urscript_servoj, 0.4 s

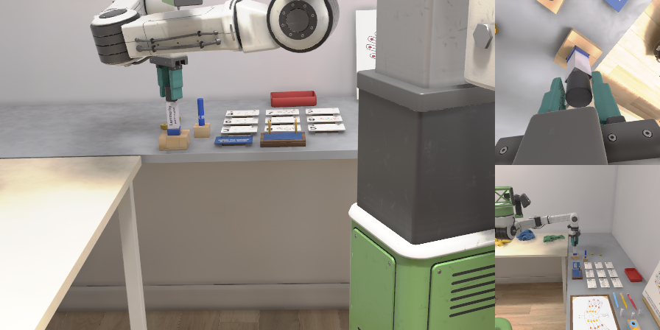R joints -56 83 81 81 -81 -97 44, 855 127 139, 0 0 -100, -92 -38 0, 37. Torso joints 348. Base. Camera -765 493 509, 89 -31 -33, -34 -94 -4
servoj([-0.9778, 1.4414, 1.4185, 1.4134, -1.4208, -1.6995, 0.7646])
rq_move(154)
set_torso([0.348])
set_base([0.000, 0.000, 0.0000])

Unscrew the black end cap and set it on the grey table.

servoj([-0.9774, 1.4465, 1.4240, 1.4138, -1.4261, -1.6982, 1.6280])
